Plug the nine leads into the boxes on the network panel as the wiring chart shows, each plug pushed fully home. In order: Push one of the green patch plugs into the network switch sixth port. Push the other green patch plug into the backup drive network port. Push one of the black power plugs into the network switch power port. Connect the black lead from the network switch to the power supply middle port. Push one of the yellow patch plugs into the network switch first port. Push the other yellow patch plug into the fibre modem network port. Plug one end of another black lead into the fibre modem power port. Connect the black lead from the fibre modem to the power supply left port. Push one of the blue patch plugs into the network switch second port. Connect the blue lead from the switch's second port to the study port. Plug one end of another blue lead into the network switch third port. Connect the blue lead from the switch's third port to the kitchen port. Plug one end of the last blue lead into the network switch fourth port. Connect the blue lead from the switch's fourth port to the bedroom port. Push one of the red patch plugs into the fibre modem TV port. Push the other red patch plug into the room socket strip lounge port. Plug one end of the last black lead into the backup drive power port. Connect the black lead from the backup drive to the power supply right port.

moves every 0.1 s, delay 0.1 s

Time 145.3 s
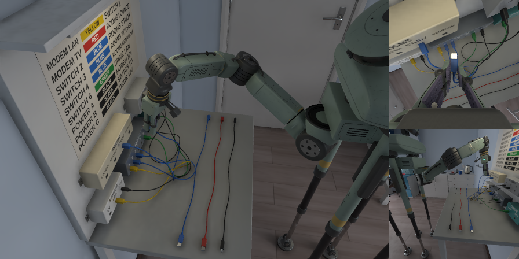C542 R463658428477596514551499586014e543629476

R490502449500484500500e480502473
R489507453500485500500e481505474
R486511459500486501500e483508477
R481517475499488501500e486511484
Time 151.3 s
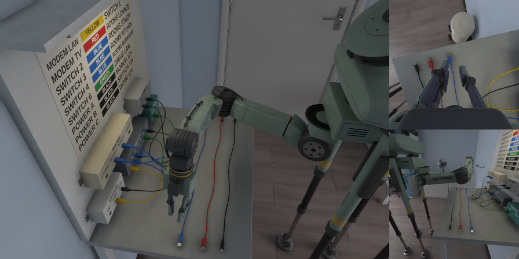C542 R486691367491597476406500535024e525655463

R505523494500488500500
R502516498500493500500
R501508499
hold
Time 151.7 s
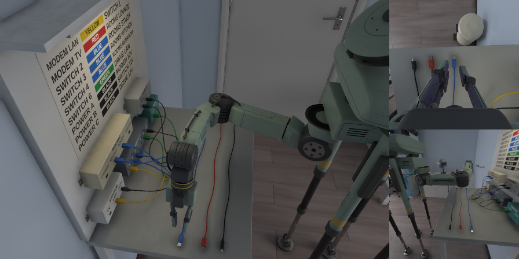C542 R488699364494597475402500520024e523662461

hold
hold
R500504501
R500510501500499500500e501504503
R500519502e501508503
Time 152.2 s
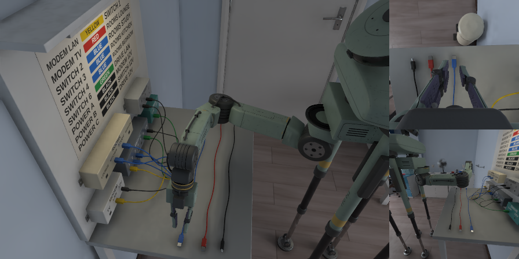C542 R489701364494597475402500520024e524663461

R501526502500499499500e502511505
R501528502500499499500
R501525502500499500500
R501520501
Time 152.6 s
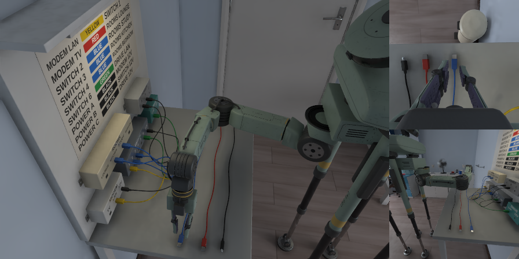C542 R489711365496597475402500519024e524667463

R500516501
R499511500
R500506500
R501502500
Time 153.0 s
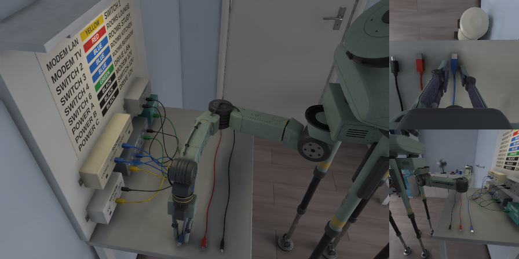C542 R489718365496597475402500518024e525672464

R500501500500500500476
R500501500
hold
hold
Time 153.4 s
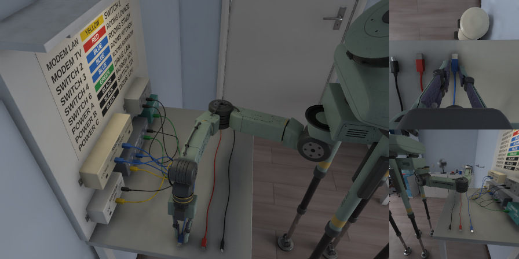C542 R489718365496597475402500518016e525672464

hold
hold
hold
hold
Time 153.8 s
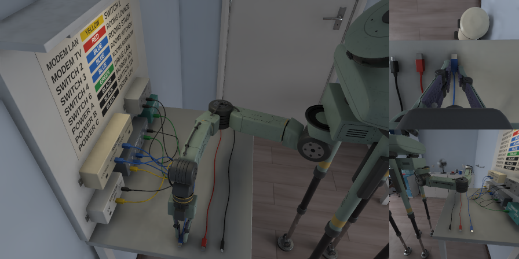C542 R489718365496597475402500518014e525672464

R500495500
R500488501
R499476505500503500500e501486503
R497465510500508500500
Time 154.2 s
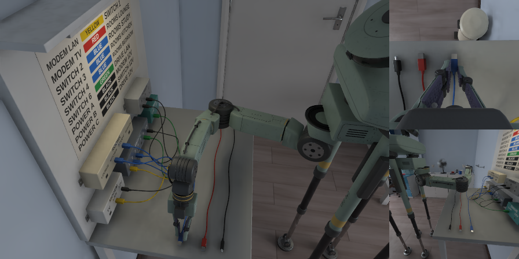C542 R489714366495597475402500519014e525671464

R495460519500512500500
R493459528500516500500e511476517
R490458534500518500500e514474520
R490459535500518500500e514477518
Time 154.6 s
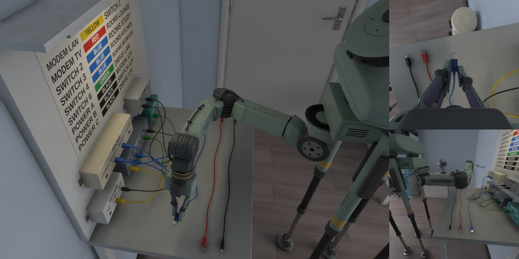C542 R486697375490597476408500538014e527662469

R490460536500519500500e515477517
R489459537500519500500e516476516
R490460536500518499500e514476511
R490461535500518499500
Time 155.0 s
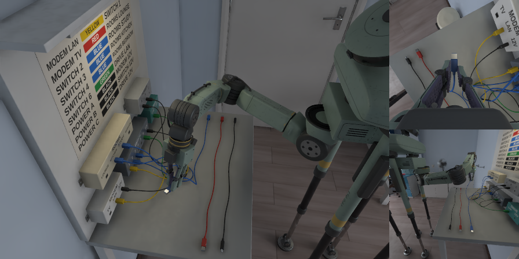C542 R482679391484596479422500562014e534652477

R489463538500519500500
R488469541501519501500
R486477546501519500500e518485513
R485486549500519500500e518491515
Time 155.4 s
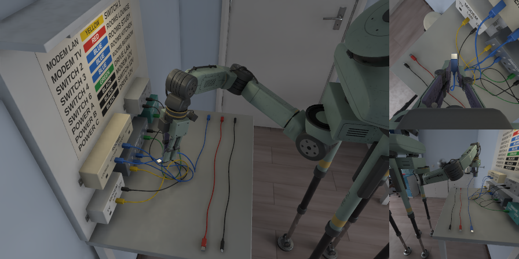C542 R477664408478596485442500582014e541644481

R485496550500519500500e517497516
R486506548500519501500e516501516
R488520541501519501500
R490532534501519500500
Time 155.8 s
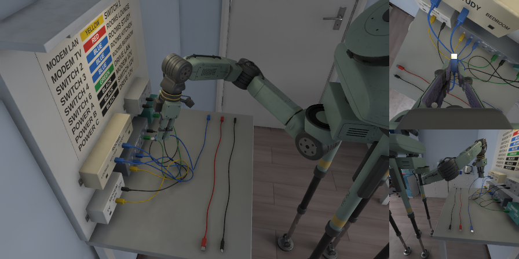C542 R471664429475596491468501595014e548642488

R491542528500519500500
R492547526500518500500e509519513
R491548523500517500500e507518510
R489547521500517500500e504517507
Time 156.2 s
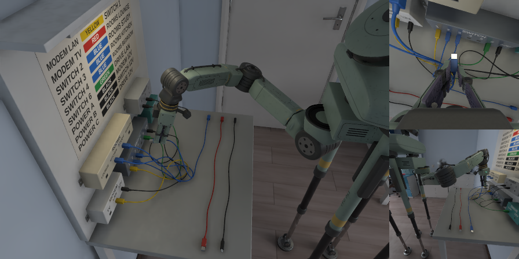C542 R467683442474596498495500600014e552649494

R484544516501515501500
R479536511501511501500
R480524505500507500500
R483514503500504500500
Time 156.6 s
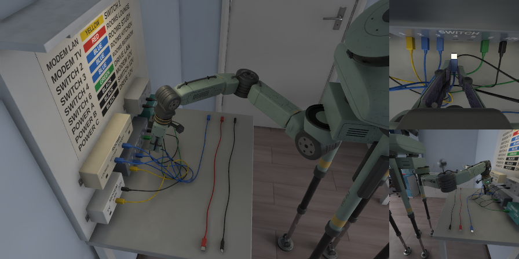C542 R460700448474596504515500599014e551656495

R490504502
R495500500
hold
hold
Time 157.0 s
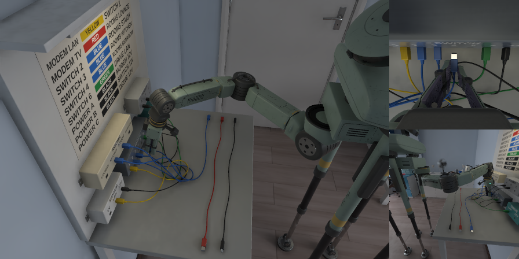C542 R456702448474596505517500599014e548658492

hold
R499500500
R498500500
R496500500
R495499501
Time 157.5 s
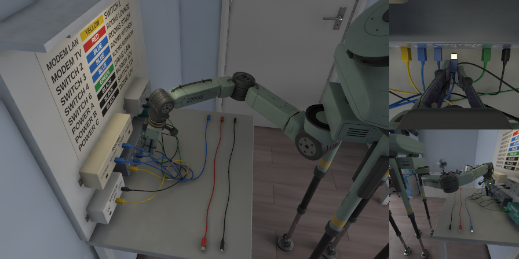C542 R455702448474596505517500599014e548658492

R494499501
R494500501
R495500500
R495500501
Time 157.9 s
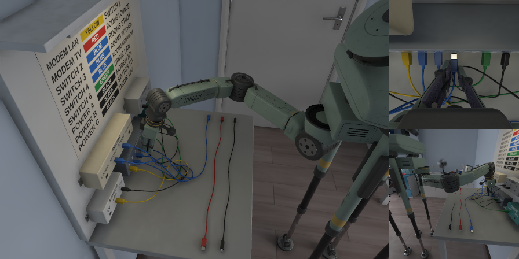C542 R453702449474596505517500599014e546658491

R494500501
R493500501500500501500
R492500501
R492500501
